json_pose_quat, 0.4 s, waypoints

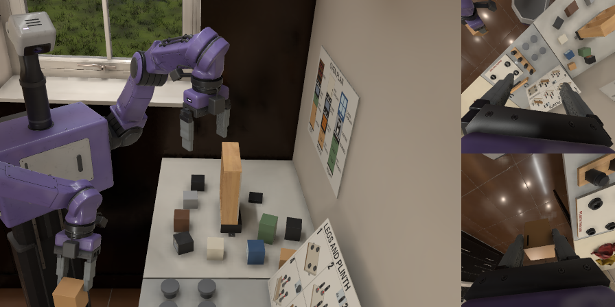R 428 -119 228, 23 -32 -92, 80 60 0, 56. L 525 200 565, 0 0 -100, 0 100 0, 94. Base. Camera 1211 -398 1069, -61 61 -51, 68 73 5
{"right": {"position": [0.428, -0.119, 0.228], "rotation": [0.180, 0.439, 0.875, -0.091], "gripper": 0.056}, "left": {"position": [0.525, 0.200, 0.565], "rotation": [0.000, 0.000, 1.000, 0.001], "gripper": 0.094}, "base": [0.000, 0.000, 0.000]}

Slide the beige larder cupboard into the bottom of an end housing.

{"right": {"position": [0.429, -0.117, 0.228], "rotation": [0.179, 0.435, 0.878, -0.090], "gripper": 0.046}, "left": {"position": [0.526, 0.202, 0.565], "rotation": [0.000, 0.000, 1.000, 0.000]}, "base": [0.000, 0.000, 0.122]}
